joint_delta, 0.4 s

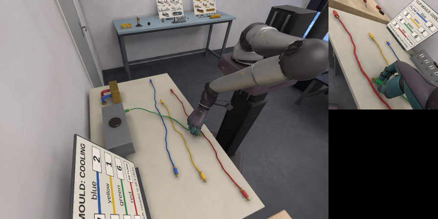R joints -61 79 -37 133 -18 -66 47, 356 128 15, 0 0 -100, 87 50 0, 8, tips 15 33 124, 24 57 125, 6 55 125, -10 40 63, -21 39 57. Torso joints 869. Base. Camera 673 516 648, -24 -67 -70, -94 35 -1

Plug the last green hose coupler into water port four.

R503460467519461511510492t502524491i498489495m499491495r500500496l501501497 B500500500
